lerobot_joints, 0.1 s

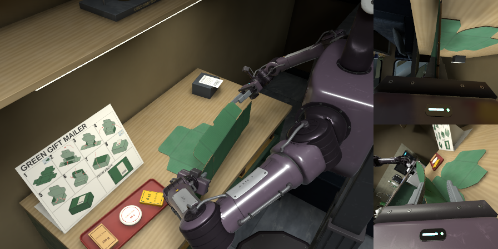R joints 26 69 -64 72 -19 69 75, 446 -310 163, 26 95 -18, 66 -31 -68, 50. L joints 58 62 -103 99 -19 29 36, 398 112 122, 3 -85 -53, 100 4 0, 3. Torso joints 874. Base. Camera 64 793 1076, 37 -63 -68, -87 -50 -1
{"right_j1.pos": 26.3, "right_j2.pos": 69.2, "right_j3.pos": -64.2, "right_j4.pos": 72.4, "right_j5.pos": -19.4, "right_j6.pos": 69.0, "right_j7.pos": 74.8, "right_grip.pos": 45, "left_j1.pos": 58.4, "left_j2.pos": 62.0, "left_j3.pos": -102.7, "left_j4.pos": 99.0, "left_j5.pos": -18.5, "left_j6.pos": 28.6, "left_j7.pos": 36.3, "left_grip.pos": 3, "t1.pos": 874.2, "forward.pos": 0.0, "left.pos": 0.0, "turn_left.pos": 0.0}

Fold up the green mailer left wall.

{"right_j1.pos": 26.9, "right_j2.pos": 68.9, "right_j3.pos": -64.5, "right_j4.pos": 72.0, "right_j5.pos": -19.7, "right_j6.pos": 69.0, "right_j7.pos": 74.8, "right_grip.pos": 45, "left_j1.pos": 51.5, "left_j2.pos": 67.2, "left_j3.pos": -104.6, "left_j4.pos": 106.8, "left_j5.pos": -4.4, "left_j6.pos": 19.1, "left_j7.pos": 19.7, "left_grip.pos": 0, "t1.pos": 873.8, "forward.pos": 0.0, "left.pos": 0.0, "turn_left.pos": 0.0}
